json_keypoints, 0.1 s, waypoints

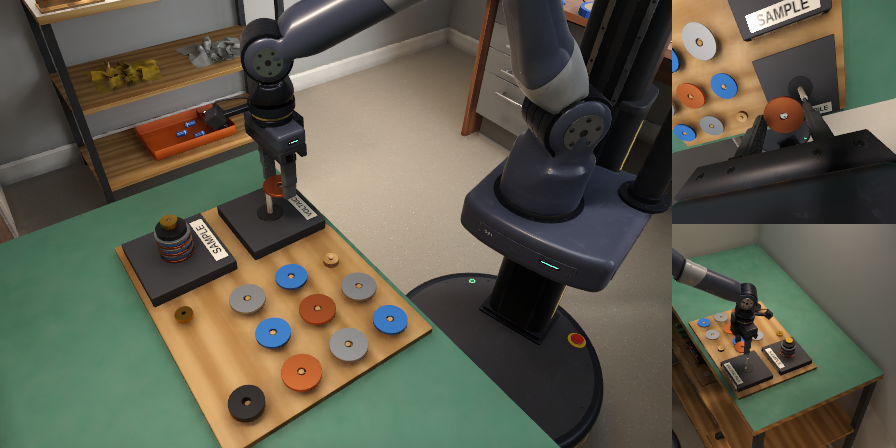R 431 -307 125, 0 1 -100, -24 -97 -1, 54. Base. Camera 885 209 656, -56 -48 -68, -66 75 1
{"arm": {"points": [431.0, -308.4, 245.0, 439.4, -271.4, 125.4, 421.8, -343.0, 124.7]}, "base": [0.0, 0.0, 0.000]}

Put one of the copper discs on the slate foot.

{"arm": {"points": [430.6, -327.0, 244.7, 437.3, -296.7, 124.9, 423.0, -355.9, 124.6]}, "base": [-0.2, 0.1, 0.000]}
